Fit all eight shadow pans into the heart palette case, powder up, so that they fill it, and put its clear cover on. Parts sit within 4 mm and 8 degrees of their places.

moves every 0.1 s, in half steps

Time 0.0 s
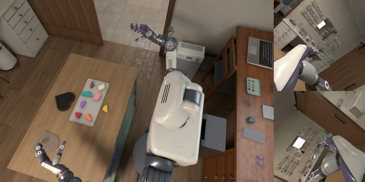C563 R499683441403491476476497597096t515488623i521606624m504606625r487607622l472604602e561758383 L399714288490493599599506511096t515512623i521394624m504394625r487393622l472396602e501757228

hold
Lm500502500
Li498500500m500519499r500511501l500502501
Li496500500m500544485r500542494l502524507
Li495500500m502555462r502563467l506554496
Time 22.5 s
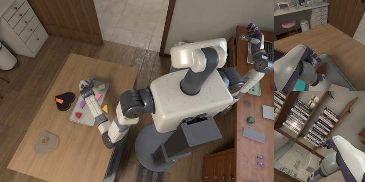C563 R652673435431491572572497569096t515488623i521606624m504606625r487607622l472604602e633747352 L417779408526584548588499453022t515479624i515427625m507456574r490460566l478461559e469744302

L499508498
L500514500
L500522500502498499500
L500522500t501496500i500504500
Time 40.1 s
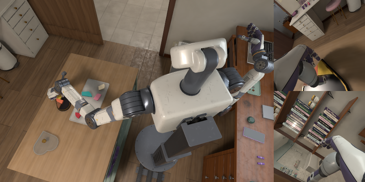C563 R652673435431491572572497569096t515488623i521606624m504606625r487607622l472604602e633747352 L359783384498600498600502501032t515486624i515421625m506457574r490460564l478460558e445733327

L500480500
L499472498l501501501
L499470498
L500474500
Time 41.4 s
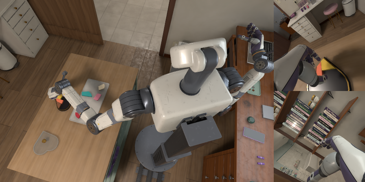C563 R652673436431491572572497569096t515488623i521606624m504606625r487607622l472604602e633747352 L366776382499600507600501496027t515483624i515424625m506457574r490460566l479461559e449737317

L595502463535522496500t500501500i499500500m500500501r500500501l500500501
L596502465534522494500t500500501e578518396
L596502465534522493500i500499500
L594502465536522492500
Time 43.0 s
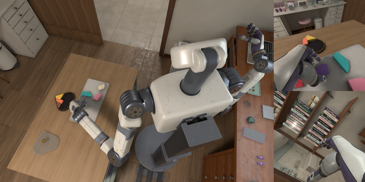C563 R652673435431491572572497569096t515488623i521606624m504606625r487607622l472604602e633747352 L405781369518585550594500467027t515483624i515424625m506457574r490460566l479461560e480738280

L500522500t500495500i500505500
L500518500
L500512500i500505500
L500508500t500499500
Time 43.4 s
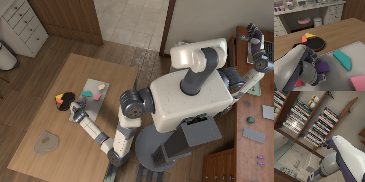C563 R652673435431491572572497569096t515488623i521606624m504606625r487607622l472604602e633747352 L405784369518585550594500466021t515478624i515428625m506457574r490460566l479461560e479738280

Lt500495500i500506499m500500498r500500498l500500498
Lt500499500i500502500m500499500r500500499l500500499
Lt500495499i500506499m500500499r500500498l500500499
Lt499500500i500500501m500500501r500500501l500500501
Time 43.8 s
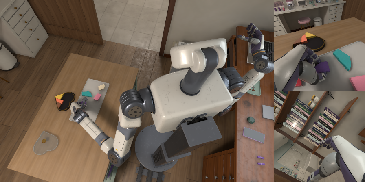C563 R652673435431491572572497569096t515488623i521606624m504606625r487607622l472604602e633747352 L405785369518585550594500466017t515476624i515432625m506456574r490460565l478461559e479739280

Lt500496499i500504499m500500499r500499500l501500500
Lt501492499i501508498m500500497r500499498l501500498
Lt501489498i501511497r500500497
Li501509498m500500497r500500497l501500497
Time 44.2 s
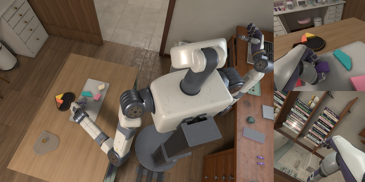C563 R652673435431491572572497569096t515488623i521606624m504606625r487607622l472604602e633747352 L405785369518585550594500466015t515474624i515433625m507456571r490459564l479461557e479739280

Lt501489498i502510498m500500497r500500497
Lm500500497r500500497l500500498
Lm500500497r500500497l500500498
hold
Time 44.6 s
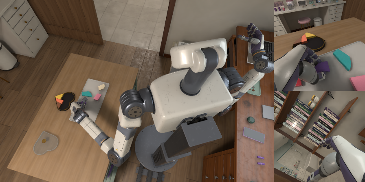C563 R652673435431491572572497569096t515488623i521606624m504606625r487607622l472604602e633747352 L405785369518585550594500466014t515474624i516433625m507456567r491460560l479461555e479739280

L500486500t501490498i501511497m500500497r500499497l500499498
L498466501498496501500
L490454498498482501500
L479456496500458500500m500499498r499499498l500499498e537528537
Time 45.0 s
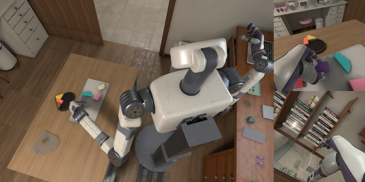C563 R652673435431491572572497569096t515488623i521606624m504606625r487607622l472604602e633747352 L404779369515585550596500471014t515474624i516433625m507456565r491459558l479460553e481739281

L469470493500438500500e538532549
L465486493500432500500e528528553
L463496494500430500500e517526556
L463500494500430500500e502522558
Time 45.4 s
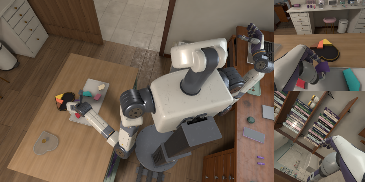C563 R652673435431491572572497569096t515488623i521606624m504606625r487607622l472604602e633747352 L396775367492585552599500515015t515474624i515433625m507455563r490458556l478459551e487745291

L462500496500428500500e486518560
L462500496498430501500e470512558
L462500496498430501500e452508557
L460500497498430501500e450506568
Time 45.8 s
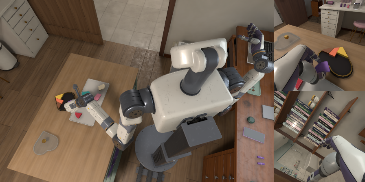C563 R652673435431491572572497569096t515488623i521606624m504606625r487607622l472604602e633747352 L389775366471585544584500555015t515474624i515433625m507455563r490458556l478459551e482748302

L458500498498428501500e460506592
L459500500498428501500e466504611
L461504499498430501500e465496614
L461506499500430500500e464486621
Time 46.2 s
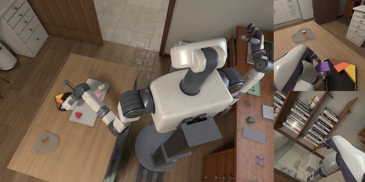C563 R652673435431491572572497569096t515488623i521606624m504606625r487607622l472604602e633747352 L379775365451585522542500591015t515474624i515433625m507455563r490458556l478459551e474748322

L465512499500440500500e466480607
L477522501500458500500
L487526499497478499500
L495518498
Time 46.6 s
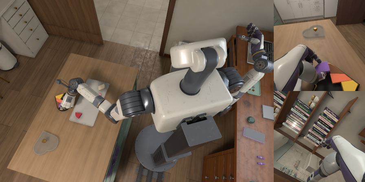C563 R652673436431491572572497569096t515488623i521606624m504606625r487607622l472604602e633747352 L373779364447585506511500599015t515474624i515433625m507455563r490458556l478459551e469745338

L499508498500498500500
hold
L501502502
hold
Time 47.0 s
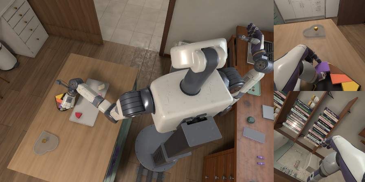C563 R652673435431491572572497569096t515488623i521606624m504606625r487607622l472604602e633747352 L373780364447585505510501599015t515474624i515433625m507455563r490458556l478459551e469745339

hold
L499500498
L498502494499502498500
L495504493501504497500
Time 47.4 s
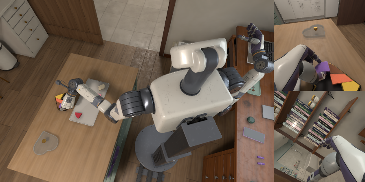C563 R652673435431491572572497569096t515488623i521606624m504606625r487607622l472604602e633747352 L373780364447585505511501599015t515474624i515433625m507455563r490458556l478459551e468745339

L496506495
L499508498500502500500
L500510500
L500510500t502489498r500499500l500499500
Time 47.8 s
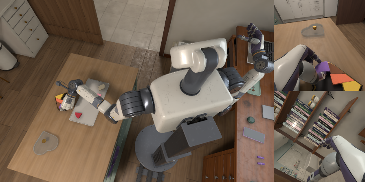C563 R652673435431491572572497569096t515488623i521606624m504606625r487607622l472604602e633747352 L372782363448585506513500599015t515474624i515433625m507455563r490458556l478459551e469745338

L500508500
L501506497
hold
L500502496
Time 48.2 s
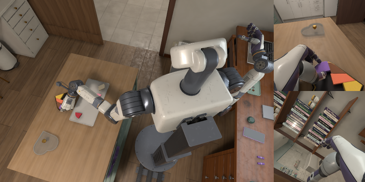C563 R652673435431491572572497569096t515488623i521606624m504606625r487607622l472604602e633747352 L372783363448585506513500599015t516474624i515433625m507455563r490457556l478458551e469745338

hold
Lt501492498i501508498
Lt500497499i500503499
Lt500501500i500499500
Lt500503500i500497500
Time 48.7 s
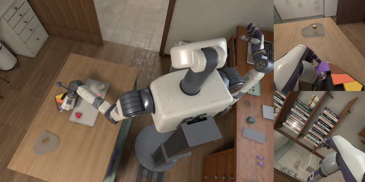C563 R652673435431491572572497569096t515488623i521606624m504606625r487607622l472604602e633747352 L372783362448585506513500599016t516475624i515432625m507455563r490457556l478458551e469745337

Lt500503500i500497500
hold
Lm500501504r500500503l501502502
Li500499500m500500506r500501504l500501503
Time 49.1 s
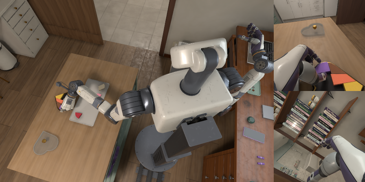C563 R652673435431491572572497569096t515488623i521606624m504606625r487607622l472604602e633747352 L372783362448585506513500599020t516478624i515429625m507456564r490458557l478458552e469745337

Lm500500506r500503504l501502505
Lm500500506r500502505l500501504
Lt499500500m500501505r500500504
Lr500500504l500500502
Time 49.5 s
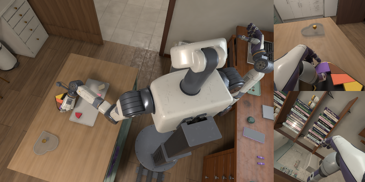C563 R652673435431491572572497569096t515488623i521606624m504606625r487607622l472604602e633747352 L372783362448585506513500599020t516478624i515429625m507456572r490460563l478460557e469745337

L500496500r500500502
L500486500m499500501r500500502l501500502
L500476500
L500468500r500500501
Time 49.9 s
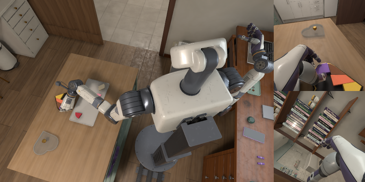C563 R652673435431491572572497569096t515488623i521606624m504606625r487607622l472604602e633747352 L372781362448585506513500599020t515478624i515429625m506457574r490460565l479460558e469745337

L500470500l500501501
L500474500
L500484500
hold
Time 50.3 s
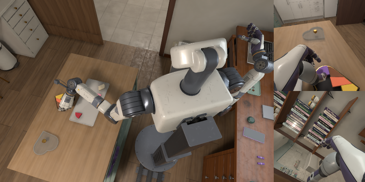C563 R652673435431491572572497569096t515488623i521606624m504606625r487607622l472604602e633747352 L372775362448585506513500599020t515478624i515429625m506457574r490460566l478461560e468745338

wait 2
Lt500501500i499498501
Lt500508501i499490502
Lt500520501i499479501
Lt500529500i500475499
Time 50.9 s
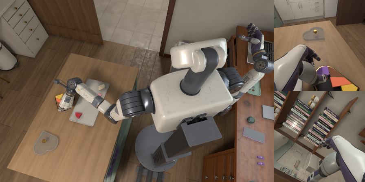C563 R652673435431491572572497569096t515488623i521606624m504606625r487607622l472604602e633747352 L372775362448585506513500599028t515483625i515422627m506457574r490460566l478461560e468745338

Lt501526498i501477497
Lt500516497
hold
hold
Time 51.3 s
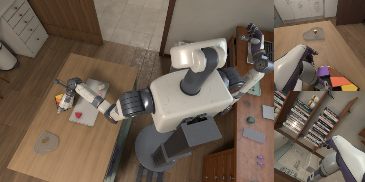C563 R652673435431491572572497569096t515488623i521606624m504606625r487607622l472604602e633747352 L372775362448585506513500599070t515512623i515396624m506457574r490460566l478461560e468745338

hold
hold
L510500504498512496500t500485502i499509501
L525502507500526494500t500483499i499512501
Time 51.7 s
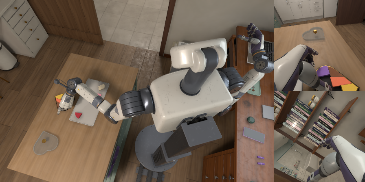C563 R652673435431491572572497569096t515488623i521606624m504606625r487607622l472604602e633747352 L373775363449586507515501599066t515509623i515399625m506457574r490460566l478461560e469745337

L542502513497542488500t500484496i500511500e532518448
L553502519496554484500t500489489e535518433
L559502523493562483500t501489485i500507489e527512419
L561504522491564484500t500495491i501511482e519506416
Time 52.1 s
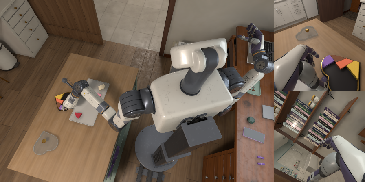C563 R652673435431491572572497569096t515488623i521606624m504606625r487607622l472604602e633747352 L382776366460590519543500590042t515491617i515411625m506457574r490460566l478461560e475749325

L559504523490564487500t500496494i501509485e515502420
L559506523490564487500t500495497i500500503r500500499l500500499
L560504525488564488500t501498497i500499501r500500501l501500500
L561504527485564489500t500500501i500502497r500500501
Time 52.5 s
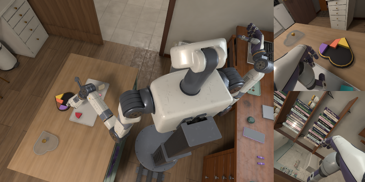C563 R652673435431491572572497569096t515488623i521606624m504606625r487607622l472604602e633747352 L397777372482595526582500557030t516483607i515419615m506457574r490460566l479461559e478749310

L561504527484564492500t500499502i501506493m501500499r500500499l500499499e491486441
L561504527484564494500t500499500i499498501m501500500r500500499l500499500e483482442
L563504526484564494500t500497498i499499503m500500499l500500499e480480447
L561504527483562496500t501495497i500502501m500500497r500500497l500500498e475478456
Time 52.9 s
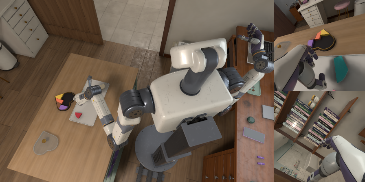C563 R652673435431491572572497569096t515488623i521606624m504606625r487607622l472604602e633747352 L410778377497598518599501516028t516482608i515421612m506457573r490460565l479461559e475745298

L562504529482562499500t501494498i501506498l501500497e471478460
L563506528483562501500t500502500i500498500m500500502r500500501l500500501e468476465
L563508528484562502500t499505501i500498497r500500502l500500502e466476471
L561512527484560504500
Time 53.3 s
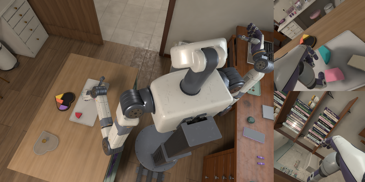C563 R652673435431491572572497569096t515488623i521606624m504606625r487607622l472604602e633747352 L422779381501600507597500477025t516480606i516423611m506457573r490460564l479461558e469741291

L544518518488544503500t500503500r500500501l500500501
L525522509494526500500
L510516502
L503508501
